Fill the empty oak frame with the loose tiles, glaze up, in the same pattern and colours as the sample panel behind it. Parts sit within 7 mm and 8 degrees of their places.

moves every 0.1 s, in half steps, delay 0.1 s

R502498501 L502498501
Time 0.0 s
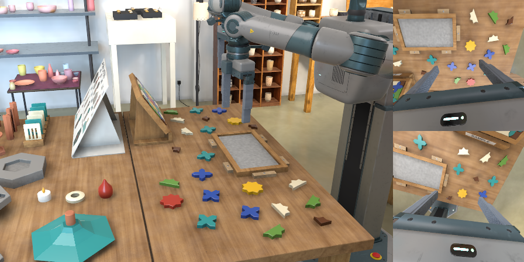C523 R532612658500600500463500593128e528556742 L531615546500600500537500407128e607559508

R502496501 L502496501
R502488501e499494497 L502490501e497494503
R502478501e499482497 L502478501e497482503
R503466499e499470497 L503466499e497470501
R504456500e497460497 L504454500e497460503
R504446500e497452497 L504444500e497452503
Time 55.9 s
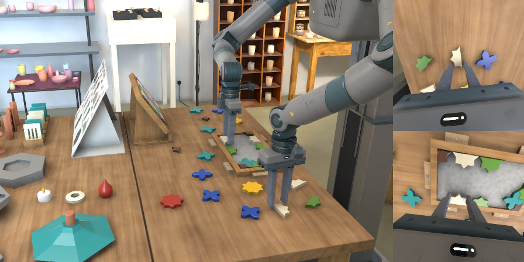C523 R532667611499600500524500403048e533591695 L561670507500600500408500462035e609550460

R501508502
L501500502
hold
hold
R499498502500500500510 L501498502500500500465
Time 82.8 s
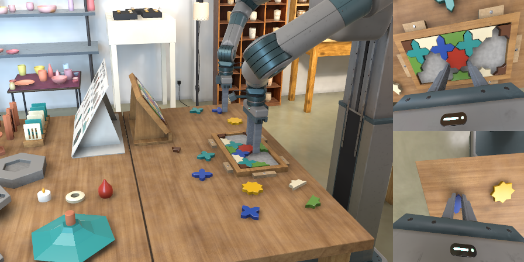C523 R534670705500600500503500400019e563551766 L554667596500600499477501597057e549564520

R504422455502496501500 L500446423502496501500e510444424
R506428417500494500500 L498462375500494500504
R509448374500490500500 L497478340500494500500
R510472345500490500500e431580426 L496490321500492500500
R511486329500488500500e419598400 L498496315500492500500
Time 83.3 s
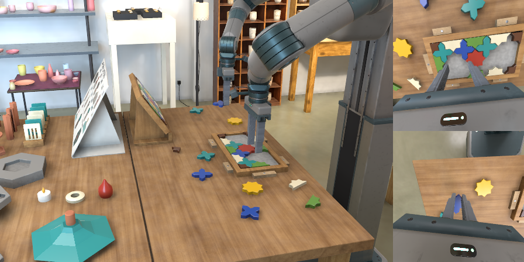C523 R535659688500600500507500400019e558554761 L553660574500600500473500596061e555552499

R510494323500488500500e416604382 L495498317500492500500
R511496321500486500500e419604369 L497498317500492500500e616460369
R513498321500486500500e423600355 L499502334500492500500e612470391
R513498321499486502500e428590344 L500510361e594480420
R513498321499488502500e434580337 L501514403
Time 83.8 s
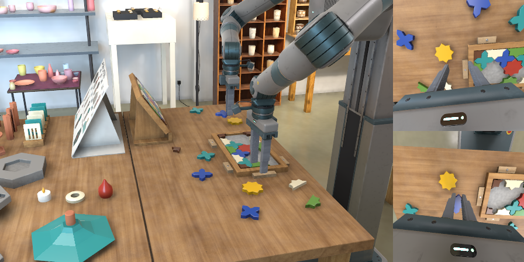C523 R537658653500600500516500401019e542574736 L552661539500600500468500595061e576544474

R510498323499488502500e442570331 L500516446
R509502341498490499500e454558345 L500514477498498499500
R510510370498490499500 L502512494
R507514411 L502510501
R505514452
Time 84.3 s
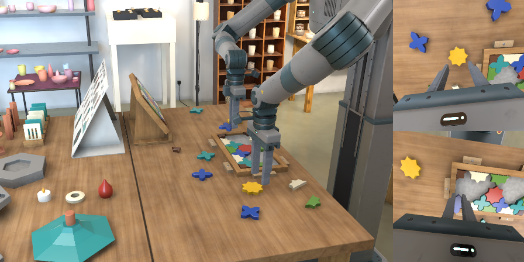C523 R538660623500600500523500403019e533586707 L552664532501600500467500594061e580544472

R503514480 L503504503
R503512497
R502510501 L501500502
R501508502
hold
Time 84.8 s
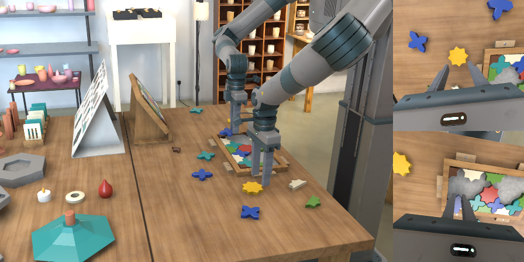C523 R538662620500600500523500403019e534588705 L552665532501600500467500594061e580545472

hold
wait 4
R501498502 L501498502
L501498504
hold
R501500502
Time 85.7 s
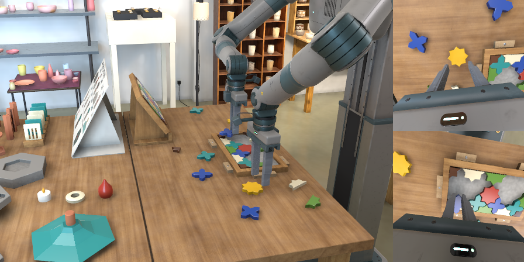C523 R538663621500600500523500403019e534588705 L552665533501600500467500594061e580545472

hold
hold
R503504503502500501500 L504508501499502502500
R507508506 L504518501
R507516504 L504528501
R505520503 L501532502
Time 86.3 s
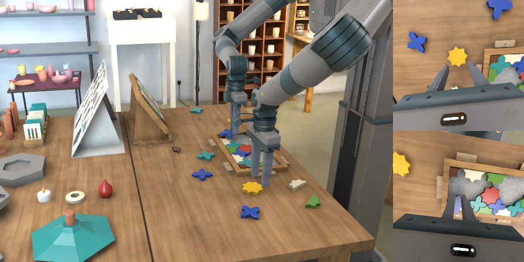C523 R539664621500600501523501403019e534588705 L552666533500600500468500595061e580546473

R501522502 L501528502
R501520502 L501522502
R501518502 L502514501
R502514501 L502508501
R502508501 L502504501
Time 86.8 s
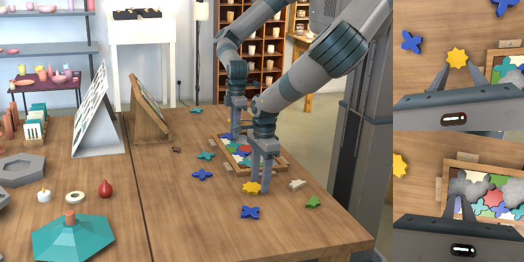C523 R539668621500600501523501403019e536590705 L552671533500600500468500595061e579549474

hold
hold
hold
R502500501500498500510 L502498501502500501460
R502500501500498500508 L502498501502500501460
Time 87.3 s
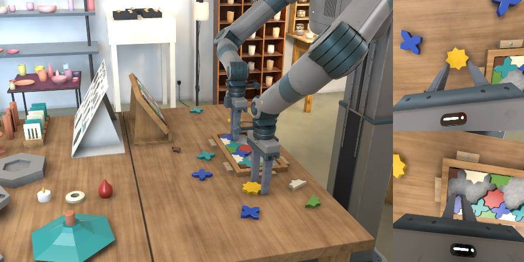C523 R539669621500600501523501403027e536590705 L552672533500600500468500595049e579550474

L502498501500500500460
L502498501500500500490
R501484504500502500500 L501488502500500500490
R502462509 L501468502500500500490
R507446535499512502500 L503444511
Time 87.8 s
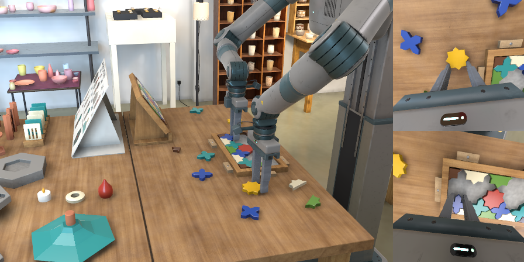C523 R539667622500600501523501403027e535589705 L552671533500600500468500595049e580549474

R518448579499528502500 L505426528
R528464628500546500534e539468624 L510426563500504500500
R535480663500558500500e562460655 L517444600500506500500
R535490677500564500500e577448668 L519464631500508500500
R536496682500566500500e590436667 L522482649498508499500
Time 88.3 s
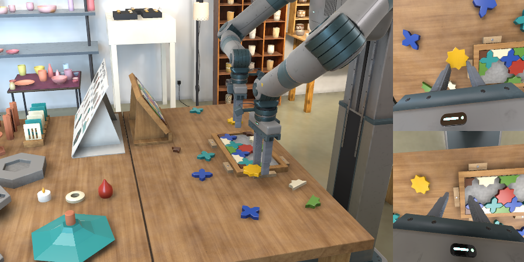C523 R544660644500600500495500400061e544583729 L554659546500600500470500595049e574546477

R535502665500560500500e585432647 L523492655500508500500
R530508634500550500500 L523498653500508500500
R521514593500534500500 L522504636502508501500
R513514551 L516510610
R504514522502508501500 L513514574502504501500
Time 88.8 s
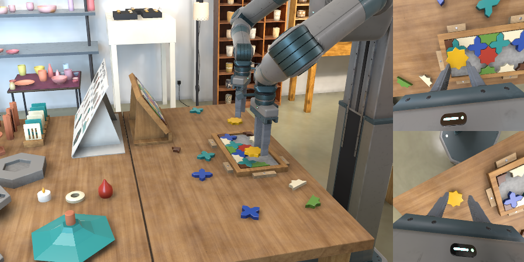C523 R549662670500600500464500407061e557572751 L558659574500600500475500597049e559557497

R503512505 L508516539
R502510501 L506514516
L503512505
R502504499 L502508501
L502506501
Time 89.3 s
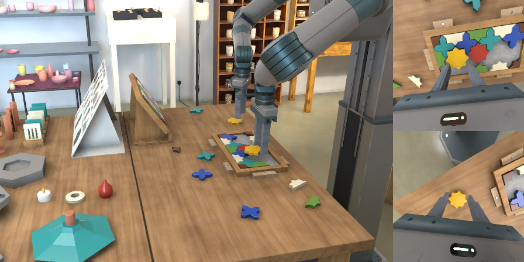C523 R549664671500600501462500407061e558573751 L558662579500600500476500597049e557560502

L502504499
hold
hold
L502500499
hold
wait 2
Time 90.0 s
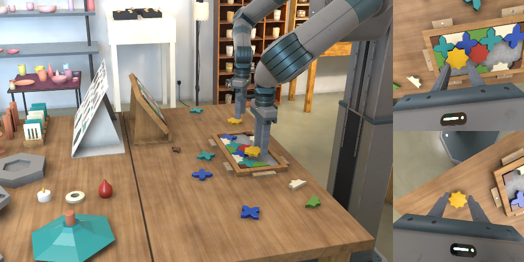C523 R549665671500600501462500407061e558573751 L558663580500600500476500597049e558561502

hold
R503498497 L503498497
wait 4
R505508497 L502504499
R507520498498502499500 L501510498498502499500
R507530498 L502518499
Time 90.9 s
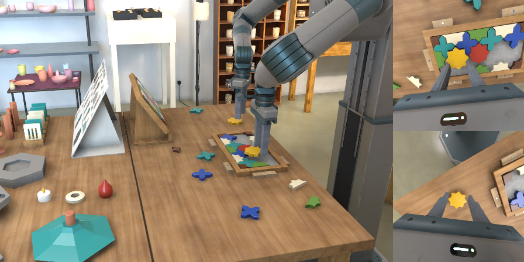C523 R549665670500600500462500407061e558574750 L558663579500600500476500597049e558561502

R505532497 L502522499
R502528499500500500500 L502522499499500502500
R502522499 L501522498
R502514499 L502518499
R502508499 L502514499
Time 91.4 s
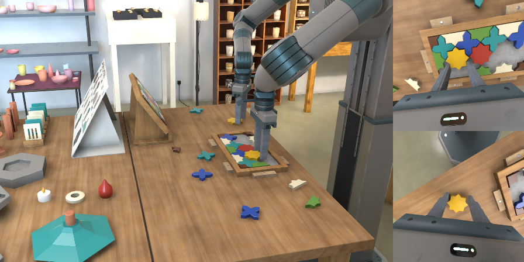C523 R549671670500600500462500408061e559576749 L558667579500600500477500597049e558564503

L502508499
hold
hold
R502498499500500500460 L502500499500500500510
R502498499500500500460 L502500499500500500508
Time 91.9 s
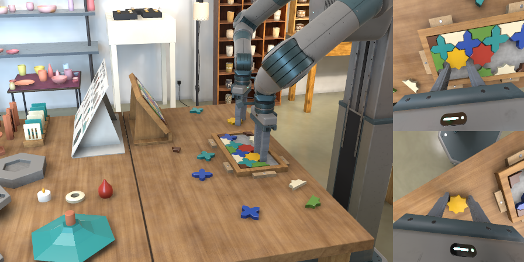C523 R549672670500600500462500408052e560577749 L558669579500600500477500597049e559565503

R502498499500500500460
R502498501500500500490
R502498501500500500490
R502498501500500500490
R502494499 L502496501
R502476499 L502476499
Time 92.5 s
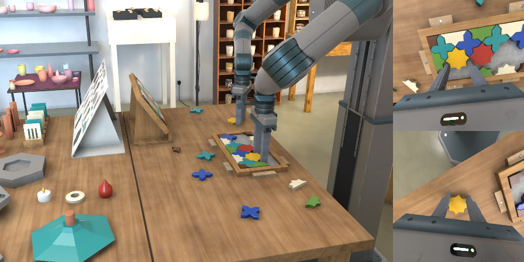C523 R549672670500600500462500408049e560576749 L559669579500600500477500597057e559565503

R502450492 L506456491500498500500
R502428469500492500500e470488488 L521446460500486500500
R502420438500480500500 L543452423500472500478
R502436393502466501500 L562468386500460500500
R503460358502454501500 L576484363500452500500
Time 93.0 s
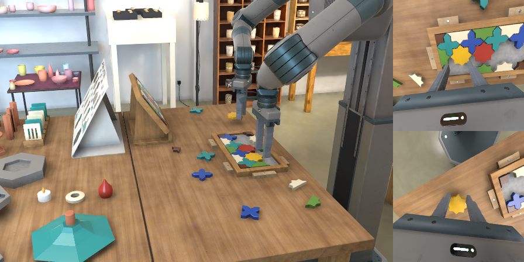C523 R549662665500600499467500406049e554577745 L562661572500600499469500595035e565560492

R503480333502446501500e420574344 L583494352500448500500e635472368
R503492325500442500500e420566327 L584496349500446500500
R502496322500442500500e426554321 L584498349500446500500
R504498329498444501500e435540323 L586498349500446500500
R503504356498452501500 L585498353500448500500
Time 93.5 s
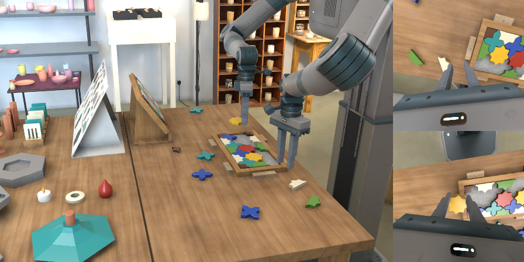C523 R549659632501600501503501400049e539590712 L577660543500600500437500578035e594553467

R505510389498464501500 L581500360500450500500
R503514435498478501500 L568506384498458499500
R501514467 L552512413498468499500
R500514492 L530514448498480499500
R500512500 L515514475
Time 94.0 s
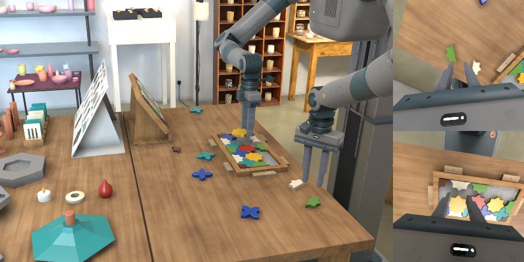C523 R550661614500600500523500403049e536592698 L591662519500600500417500556035e620545456

R499510502500500500500 L506512491
R499506502 L502510499
L502508501
L502506501
hold
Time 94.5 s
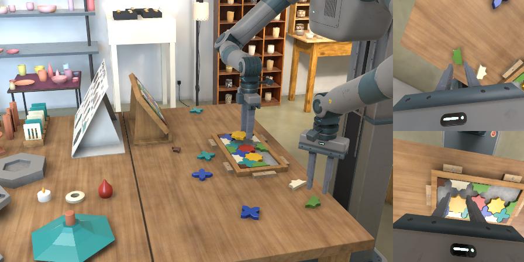C523 R550663614500600500524500403049e536593698 L592664516500600500415500553035e621545456

hold
hold
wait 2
R501498502 L499498504
R501498504
hold
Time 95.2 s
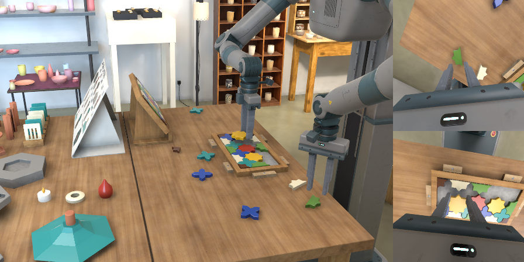C523 R550663614500600500524500403049e536593698 L592665516500600500415500553035e621546456

L501498504
hold
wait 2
R503504503 L503506505
R505510503500498500500 L503516505
R505518503 L503524505502500501500
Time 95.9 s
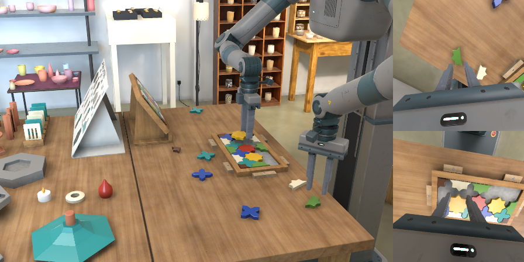C523 R550663614500600500524500403049e536593698 L592665517500600500415500553035e620546456

R503522503 L503528503
R501522502 L503526503
R501520502 L501520502
R501518502 L501512502
R501514502 L501508502
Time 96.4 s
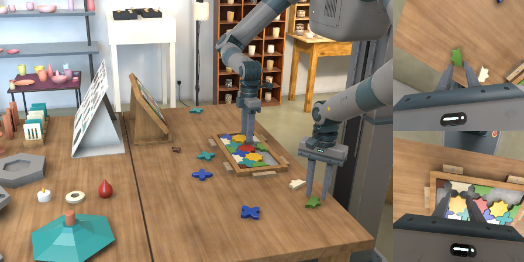C523 R550667614500600500524500403049e538594698 L592670517500600501415500553035e619549457

R501508502
L501500502
hold
hold
R501500502500500500510 L502498501498500499465
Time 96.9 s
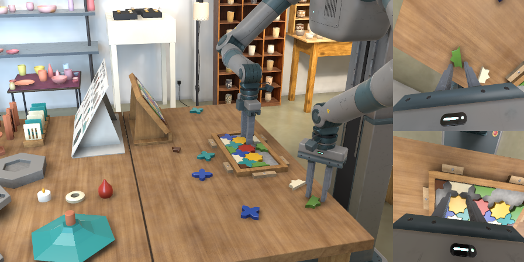C523 R550669614500600500524500403049e538595698 L592671517500600501415500553035e619550457

R501500502500500500508
L501498502
hold
R501486502 L501486502
R499466504 L501464502
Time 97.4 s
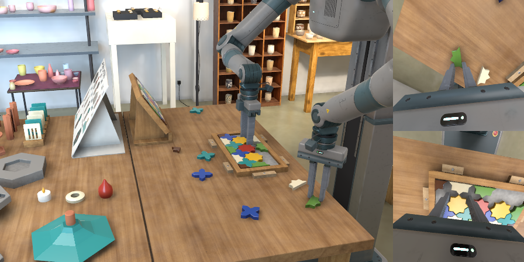C523 R550669615500600500524500403057e538595698 L592671517500600500415500553023e619550457

R490450522500490500500 L496440515500502500500e501470490
R471448554500472500500 L486424536500506500500e485472494
R452460593500452500474 L473428569500514500500e445494510
R436476624500436500500 L457448607500520500500e398524533
R427488640500428500500 L445470636500526500500
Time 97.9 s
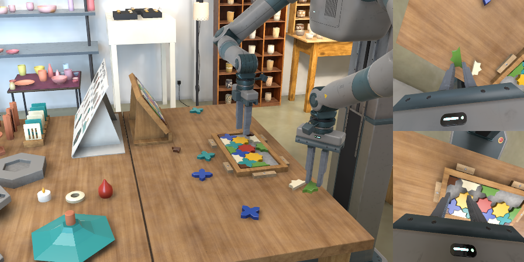C523 R544661626500600500544500410031e533585710 L589659525500600500419500558023e613547458

R421494647500422500500 L439484651500530500500
R421496649501422498500e499392626 L437492659500532500500
R421498649500420500500e510394619 L438496662500532500500
R422498651500420500500e518396610 L438498661499532502500
R422498651500420500500 L436498661501530502500
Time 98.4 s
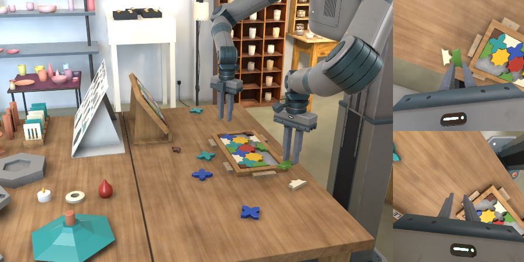C523 R528660655500600500584500446031e533564735 L576657556500600500433500574023e581560477

R422496651500420500500 L436496661501530502500
R423496649500420500500 L436496661502530501500
R423498649500420500500 L436496661502532501500
R421498647500420500500 L437498659500532500500
R422498645500420500500 L437498659502532501500
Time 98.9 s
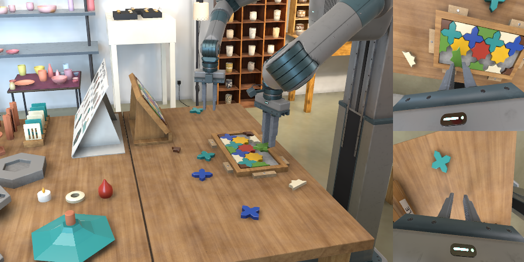C523 R512661685501600500600499497031e541548751 L563657588500600500450500587023e557566507

R425498641500422500500e523450537 L437498659502532501500
R433500625499432502500 L437496657501532502500
R448506600501444502500 L438496655501530502500
R465512567501462502500 L446500639501526502500
R480514536502478501500 L458508611502522501500
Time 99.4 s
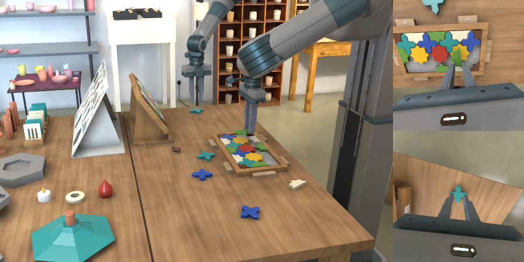C523 R499662708500600499592500540031e545541757 L550658619500600500470500595023e545567538

R494512515 L472512575502516501500
R499510502 L483514539
R502508499 L493512517
R502506499 L499512504
L502510501
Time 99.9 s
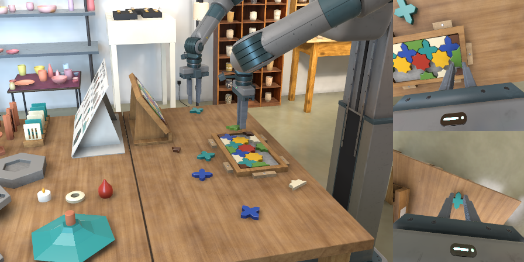C523 R498664710500600500590499544031e544542756 L546660629500600500476500597023e544568547

L502508499
R502500499
L502502499
hold
hold
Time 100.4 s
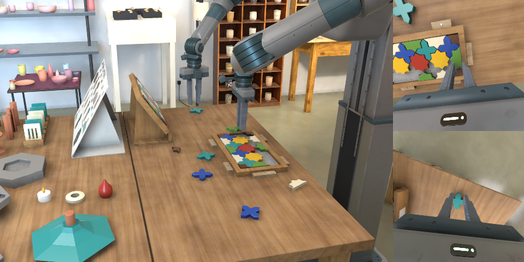C523 R498665710500600500590500544031e544543756 L546662629500600500476500597023e544568548

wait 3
R503496497 L503498497
R505496495
L503498495
R503496497 L503498497
hold
hold
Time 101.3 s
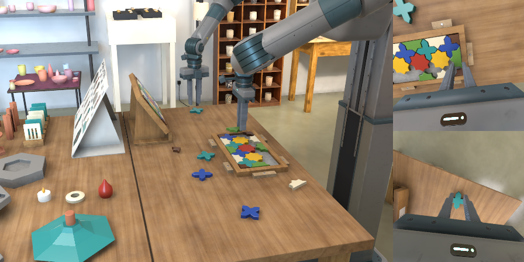C523 R498665710500600500590499544031e544543756 L546662628500600500476500597023e544568547

R502506499 L504504499
R502516499499500502500 L506508500
R504524499 L506516500498500501500
R502528499 L504518499
R502524499 L502520499
R502518499 L502520499500500500500
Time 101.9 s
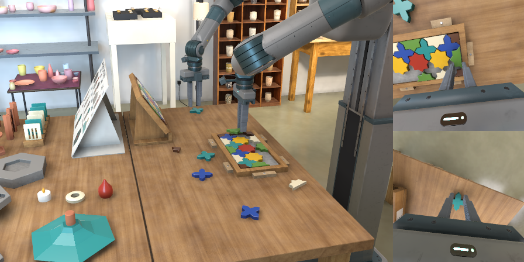C523 R498669710500600500590500544031e544545755 L547664629500600499476501597023e545570549

R502512501 L502518499
L502514499
R502502499
hold
hold
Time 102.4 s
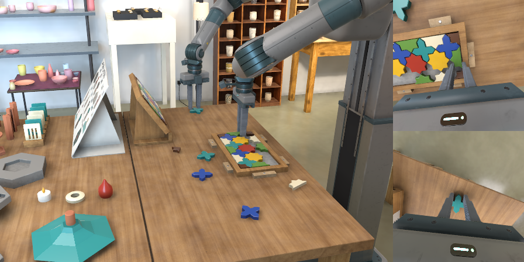C523 R498671710500600500590500544031e543546754 L546667629500600500476500597023e546571549

R502498499500500500469 L502502499500500500510
L502502499500500500508
hold
hold
R502492499 L502494499
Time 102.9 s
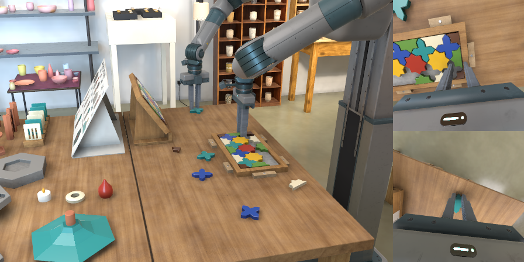C523 R498671710500600500590500544019e543546754 L546668629500600500476500597033e546572549

R502472499 L503474497500498500500
R504446493500498500500 L507456488500492500500e487474486
R516426471500488500500 L521452454500470500500
R534420441500476500500 L535462414500446500530
R554438400500458500500 L549476379500422500500
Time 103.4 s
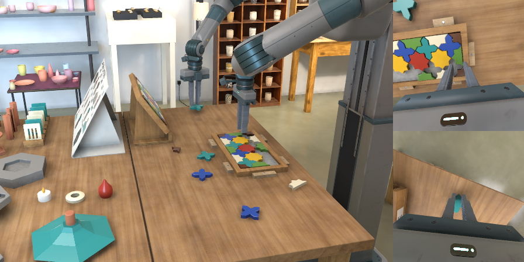C523 R499664708500600500588500547019e545542757 L548662625500600500468500595032e545569542

R570460370500444500500e465504470 L557488358500408500500
R580482349500434500500 L560494346500402500500
R586492343500430500500 L563498343500398500500
R586496341500430500500 L563498343500398500500
R588498341501430498500 L565498343498396499500
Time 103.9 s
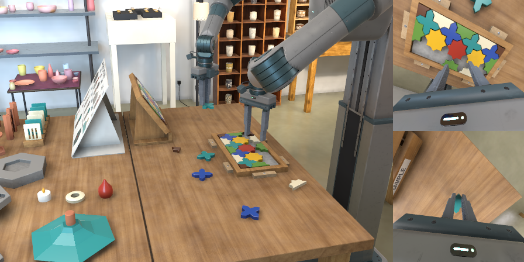C523 R513658682499600500563500577019e536546748 L559660597500600501418500558061e561575511

R589498339501428498500e424550389 L565498341498396499500
R589498339498428499500e424548374 L563500341498396499500
R588496339498428499500 L563500341500398500500
R587496339498430499500 L563500343500398500500
R586498343500430500500 L562500347498400499500
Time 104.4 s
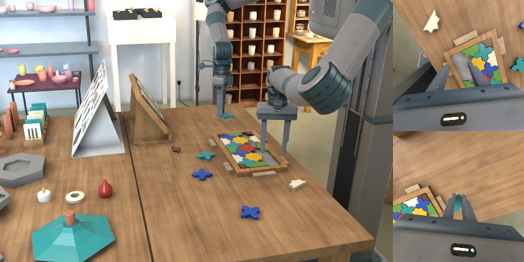C523 R530658650500600500519500598019e522556724 L571660566500600500401500490061e590575481

R582500350500434500500 L559500358498408499500
R570506376500444500500 L548506384498424499500e615456425
R554512407498458499500 L535512414499444502500
R531516446 L520516449499466502500
R515516475498488499500 L510514478
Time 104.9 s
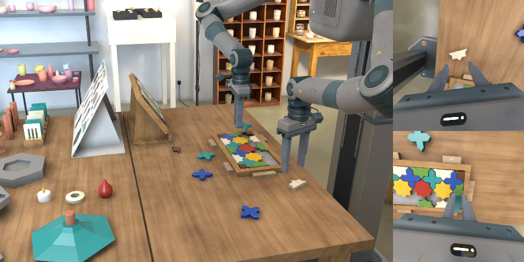C523 R544659624500600500480500598019e515564698 L580661541500600500421500439061e613568467

R506512493 L503512495
R504510501e499500489 L502510501
R501508502 L502508501
R501506502 L502506501
hold
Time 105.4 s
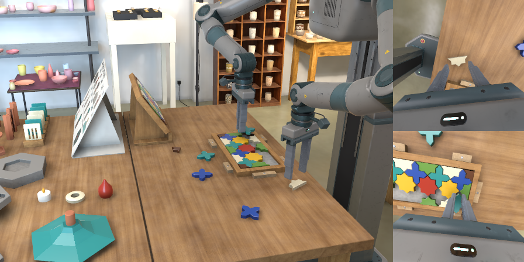C523 R545661622500600500476500597019e515564696 L581664539499600500424500436061e614568467

hold
L501500502
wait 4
L501498502
R499500504 L501498504
hold
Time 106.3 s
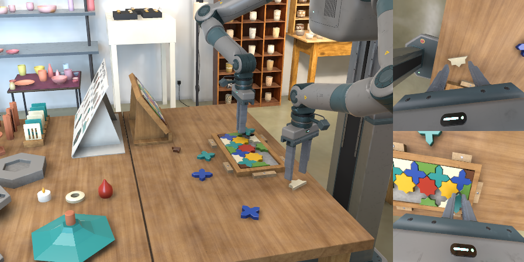C523 R545662622500600500476500597019e515564696 L581665540499600500423500436061e614569467

hold
hold
hold
R502502501502498501500 L499508502501500498500
R502506501 L499518502499502498500
R502512501 L499528502
